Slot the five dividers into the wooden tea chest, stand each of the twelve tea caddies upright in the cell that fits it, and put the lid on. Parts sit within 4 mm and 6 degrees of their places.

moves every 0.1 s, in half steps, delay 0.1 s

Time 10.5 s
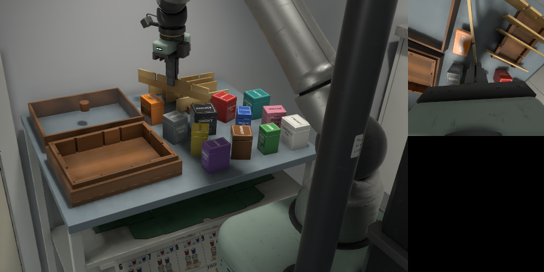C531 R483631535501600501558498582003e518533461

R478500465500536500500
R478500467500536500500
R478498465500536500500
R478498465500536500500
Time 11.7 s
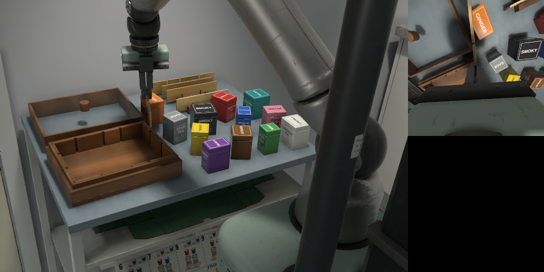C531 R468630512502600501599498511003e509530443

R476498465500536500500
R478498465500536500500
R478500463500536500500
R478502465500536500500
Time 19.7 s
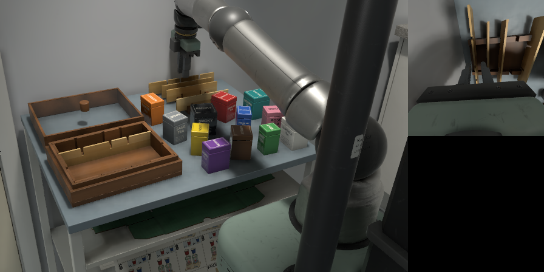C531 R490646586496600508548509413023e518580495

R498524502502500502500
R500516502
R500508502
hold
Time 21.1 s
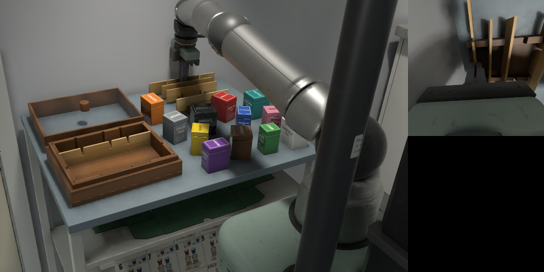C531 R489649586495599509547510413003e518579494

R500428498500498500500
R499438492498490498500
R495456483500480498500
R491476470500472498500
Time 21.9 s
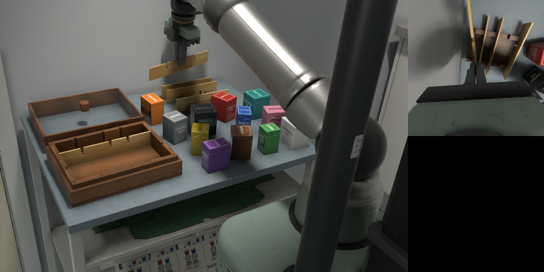C531 R487632576495600508572509431003e513562483

R485496448501462496500
R485498448501464496500
R485498450499464496500
R485498450499462496500
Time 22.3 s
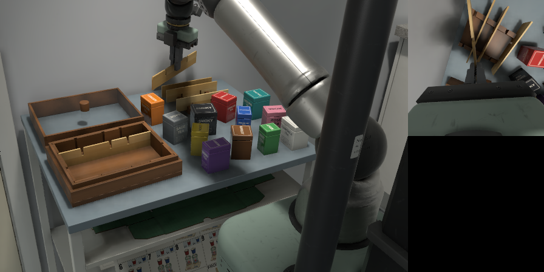C531 R484632565495600507589507455003e510552475

R487498451500462498500
R487496449500464498500
R485496448500464498500
R487498451499464496500
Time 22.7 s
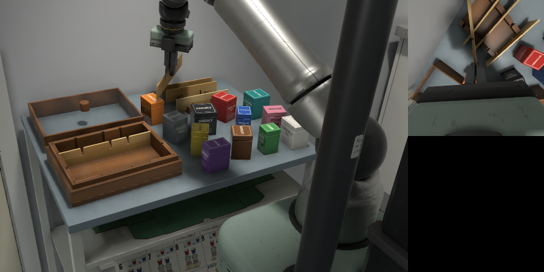C531 R480631554496600506598506482003e510544467

R487498451499464496500
R485500450500464498500e498476467
R487498449500462498500
R487498451500462498500
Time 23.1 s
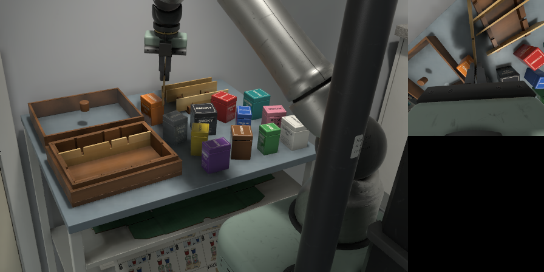C531 R477631542496600505599504510003e510539460

R487498451498464498500
R485500448498464498500
R485500448500464498500
R487498449500462498500
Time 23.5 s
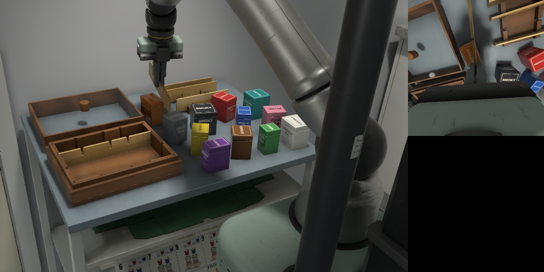C531 R474631531496600504593502538003e512533454

R485498450500462498500
R487500451498464498500
R485500450498464498500
R487498451500462498500
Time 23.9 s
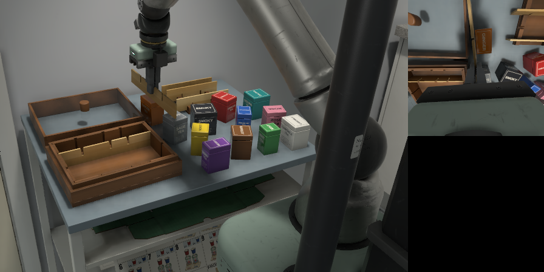C531 R471631520497600503578501563003e514529449

R487498449500462498500
R487498449500464498500
R485500450500464498500
R485500450498464500500
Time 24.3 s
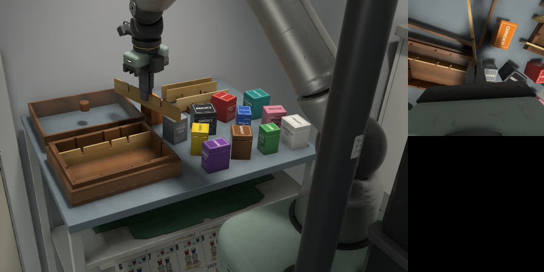C531 R468630509497600503557499582003e517526445

R485500448498462500500
R487500451500462498500
R487500451500464498500
R485500450498464500500
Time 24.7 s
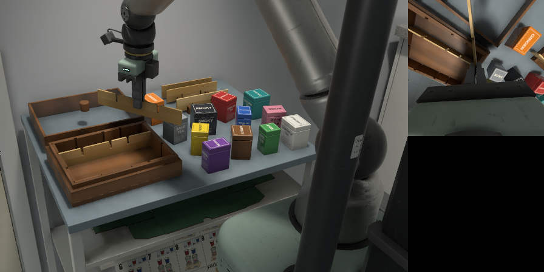C531 R465630498498600502531499595003e519523441

R487498449498464500500e504490478
R487500449500462500500e504490478
R485502448500462500500
R485500450500464500500
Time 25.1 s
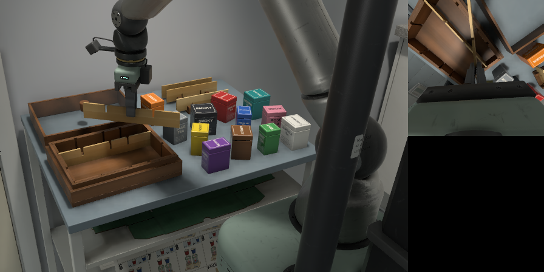C531 R462631487498600500503500600003e520521437

R485500450500464500500
R487502451500462498500
R487502451498462498500
R488504455498464500500
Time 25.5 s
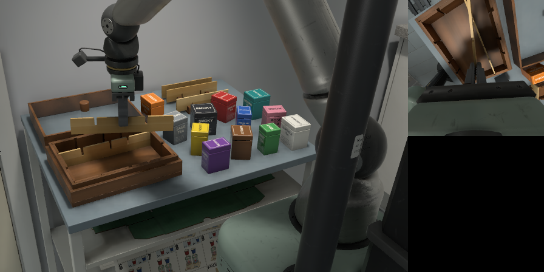C531 R458631476498600500475500597003e521520435

R490510466500464500500
R493518474500470500500
R495526483500478502500
R499528494
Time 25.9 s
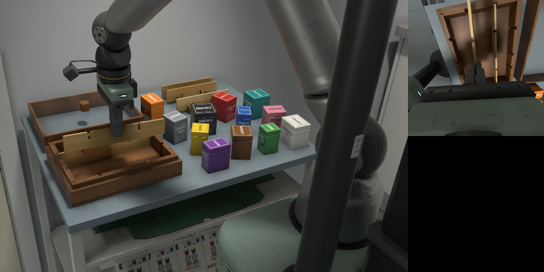C531 R456634469498600499452500588003e520520435

R500526498500498500500
R500516498
hold
hold
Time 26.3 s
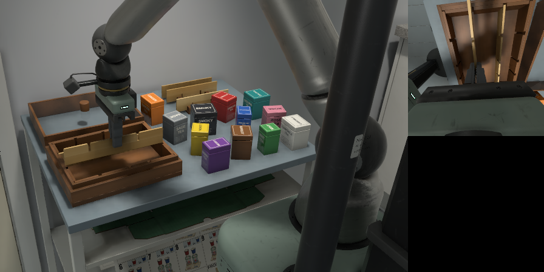C531 R456638468498600499449500586003e519522435

hold
hold
hold
R498500502
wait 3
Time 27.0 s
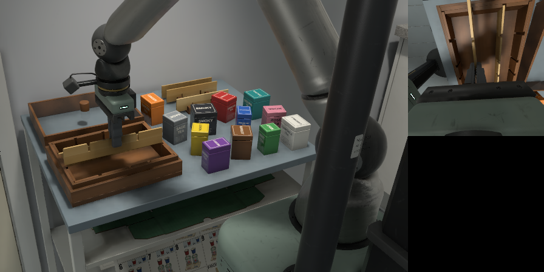C531 R456638468498600499450500586003e518522436

R500506500
R500512500500498498500
R502512500
R504508503
R504510503
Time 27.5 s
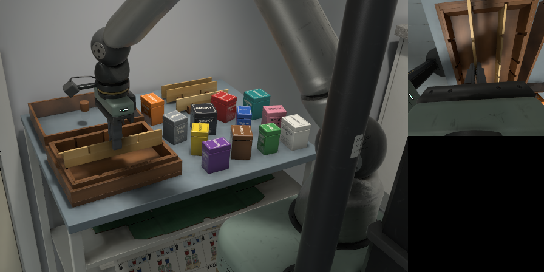C531 R456640468499600499449500586003e517522436

R500516500
R500524500501500496500
R498532500503500494500
R498534500
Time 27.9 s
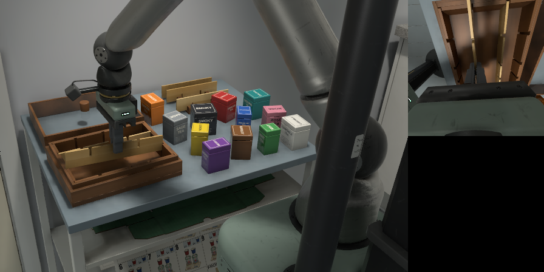C531 R456643468499600498449501586003e515524438

R500536500
R500536500
R500534500
hold
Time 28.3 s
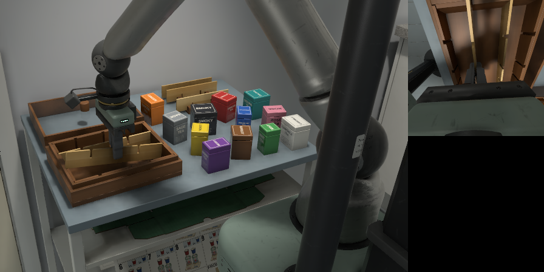C531 R456647468500600500449500586003e513526438

R500524498500500498500
hold
hold
R500506500
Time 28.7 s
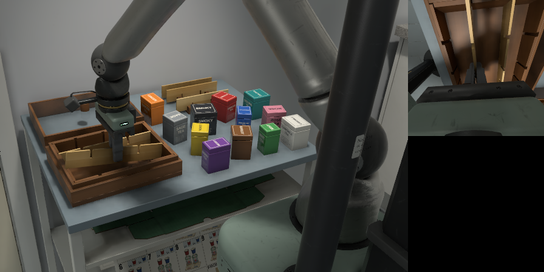C531 R456648468500600500449500586004e513526438

R500494500
R502484500503500492500
R502478500508500489500
R500480500508500487500
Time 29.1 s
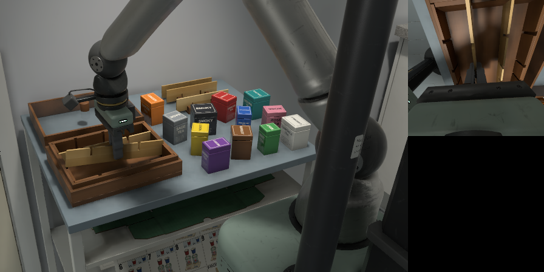C531 R456645468505600502449500586003e513525436

R502480502508500487500
R500482500506500489500
R500484500506500491500
hold
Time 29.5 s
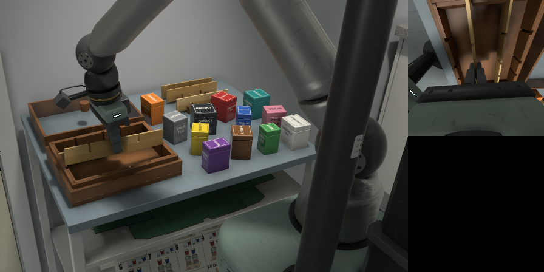C531 R457641469513599508449500586003e511525432

hold
R502500500
hold
hold
